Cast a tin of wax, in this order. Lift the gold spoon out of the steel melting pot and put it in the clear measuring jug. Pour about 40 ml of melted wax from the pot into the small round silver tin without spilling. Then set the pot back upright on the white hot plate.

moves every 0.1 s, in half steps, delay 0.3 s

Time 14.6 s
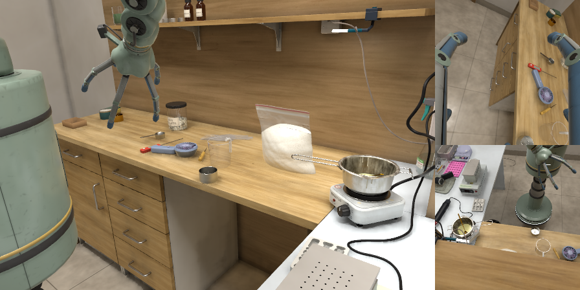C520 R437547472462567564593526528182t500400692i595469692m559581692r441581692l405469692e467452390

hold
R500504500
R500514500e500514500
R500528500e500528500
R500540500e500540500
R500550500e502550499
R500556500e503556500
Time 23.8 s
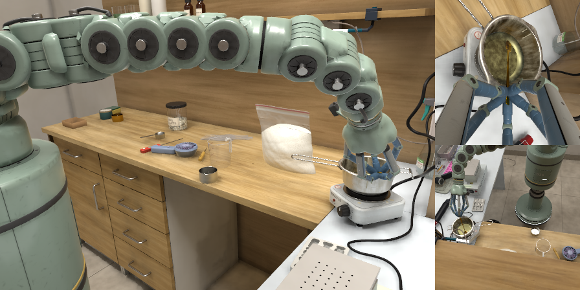C520 R586587423542579545582489444003t500493690i506498691m504506691r495507691l495498691e503512389

R500404500r513483490
R500402500t500513494i478507489m485479488r513482490l520507490
R498424501
R502448499
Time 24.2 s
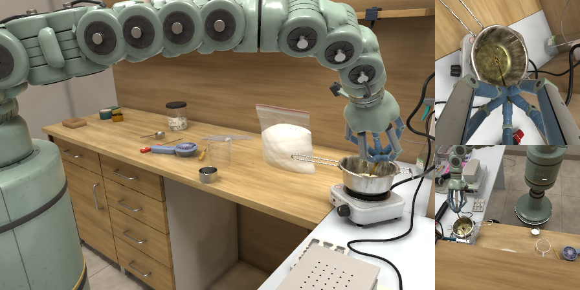C520 R586570423542579545582489443002t500494690i505498691m504506691r495507690l495499690e501503389

R500476500
R500488500
hold
hold
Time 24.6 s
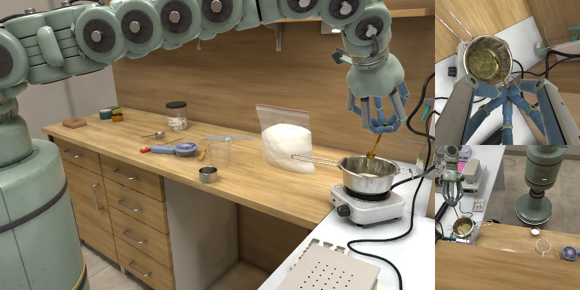C520 R586560424542579545582489443002t500494690i505498691m504506692r495507690l495499690e501499389

hold
R486494515497494495500e485470520
R469488532491488491500
R447480557485482489500e451416549
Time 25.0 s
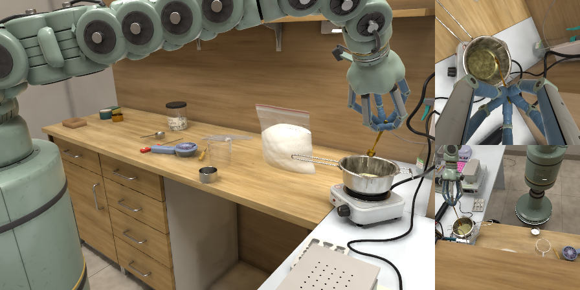C520 R586560424542579545582489444002t500494690i505498691m504506692r495507690l495499690e501499389

R434478566479476488500e440418554
R423474581477472485500e433426554
R418472582477470485500e431432544
R415472587474468484500r514482489l520508489e436434540
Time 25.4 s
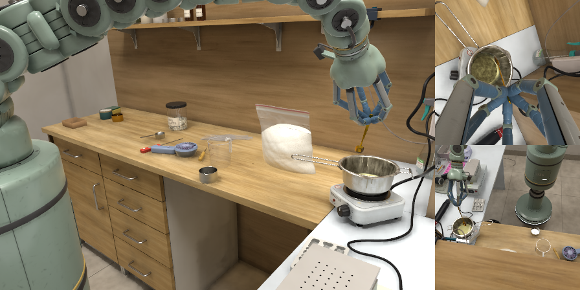C520 R574556435543579543587475458002t500494690i505498691m504506692r495507690l496499690e491484397

R414470590473468482500
R411472592473468482500
R411478589474468484500
R411484592475466486500
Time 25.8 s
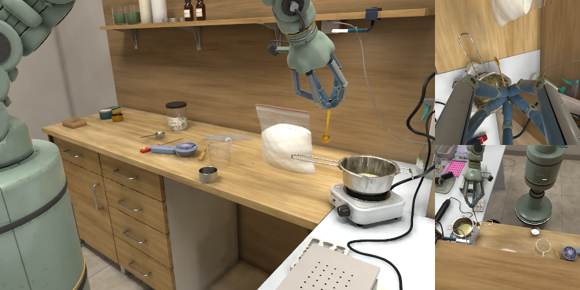C520 R556550454546580538589457484002t500494690i505498691m504506692r495507690l496499690e477469406

R409488593477466485500r514483489l520508489
R409498593477468485500r514483489l520508489
R408504594476468487500r514483490l520508490
R409506593476468487500r514483490l520508490
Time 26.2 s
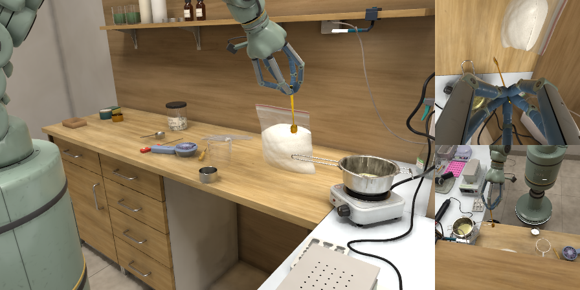C520 R540547471547581534584447510002t500494690i505498691m504506692r495507690l496499690e463458420

R408514594476470487500r514483490l520508490
R408524594476470487500r514483489l520508489
R408530592478470489500r514483489l520508489
R411532589479472491500r514483489l520508489
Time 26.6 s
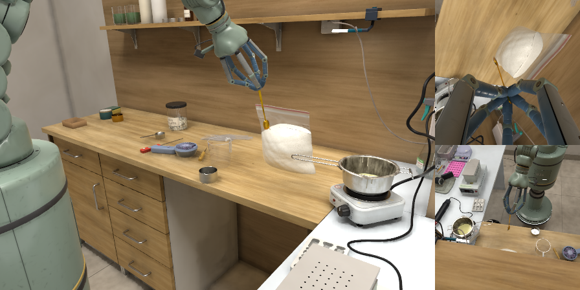C520 R521549490549582530573443538002t500494690i505498691m504506692r495507690l496499690e447456439

R412534591479472491500r514483490l520508490
R412534591479472488500r514483490l520508490
R413534588479474488500r514483490l520508490
R420532581481476491500r514483489l520508489
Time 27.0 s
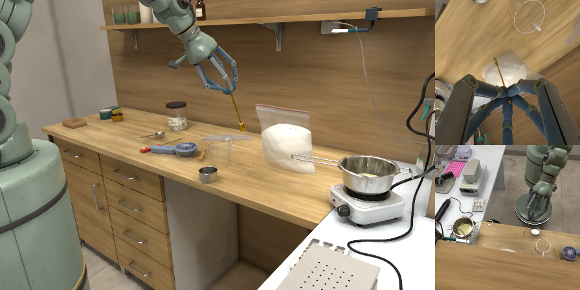C520 R500556512550582526556446563002t500494690i505498691m504506692r495507690l496499690e432461457

R434528569484478492500r514483489l520508489
R451518549488484494500r514483489l520508489
R465514534492488496500r514483490l520508490
R481510518r514483490l520509490
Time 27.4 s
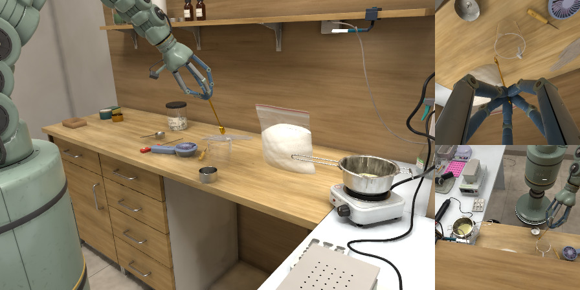C520 R484562527553582523540452578002t500494690i505498691m504506692r495507690l496499690e419470471

R493502507r514483489l520509489
Rr514483489l520509489
Rr515483489l520509489
Rr515483489l520509489
